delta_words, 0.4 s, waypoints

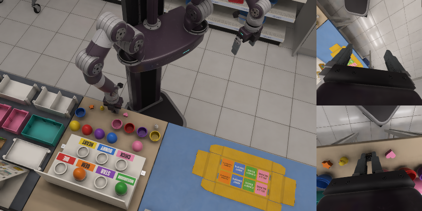R -198 1383 750, 1 100 1, 97 -1 -23, 18. L 419 981 872, 0 100 0, 85 0 52, 94. Base. Camera 1405, 3 87 49, 100 -3 0

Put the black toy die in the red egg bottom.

R right 6 up 43 near 9 close 8 L right 0 B500500500
